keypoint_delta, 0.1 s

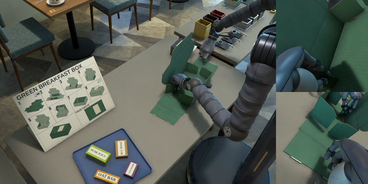R 441 1058 1297, -6 99 -8, -57 -11 -81, 26, tips 16 19 107, 16 75 108, 6 44 74, -10 40 66, -21 39 60. L 217 1030 1025, -30 93 21, 14 26 -96, 0, tips 12 -39 123, 24 -51 126, 2 -51 124, -10 -43 56, -22 -42 51. Base. Camera 1071, 0 72 69, 100 0 0

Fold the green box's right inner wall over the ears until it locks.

R496509497500500500500500500t500500500i500500500m500500499r500500500l500500500 L498521499504502491502500500t506473488i494517492m504512494r500500500l501501500 B500500500
